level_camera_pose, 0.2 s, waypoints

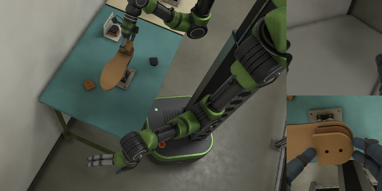R 38 1026 784, 0 100 0, 39 0 92, 55, tips 0 -37 145, 12 35 147, -12 35 147. L -31 1076 209, -67 74 -10, 75 65 -12, 126, tips 0 75 145, 12 -74 147, -12 -74 147. Base. Camera 1293, 10 89 44, 99 -11 0
R510757446500600500539500592055t500500500i500500500m500500500 L492769302433574490575565488126t500500500i500500500m500500500 B500500500

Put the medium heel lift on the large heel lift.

R509758446500600500539500592040t500505499i500497499m500496500
